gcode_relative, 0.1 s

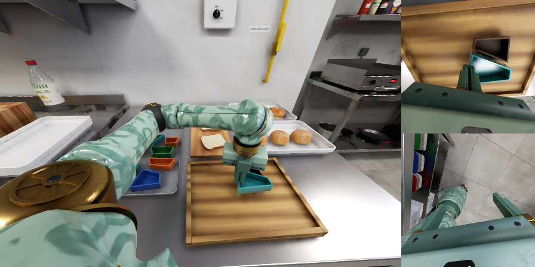R 348 -329 1087, 0 0 -100, -1 -100 0, 110. L 435 212 940, 1 -2 -100, 59 -81 2, 3. Base. Head 50 34. Camera 161 68 1302, 53 64 -56, 77 -64 0

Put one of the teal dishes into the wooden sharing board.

T2 G91 G1 X1.2 Y-0.3 Z-1.8 A0.0 B0.0 C0.0 S0.0
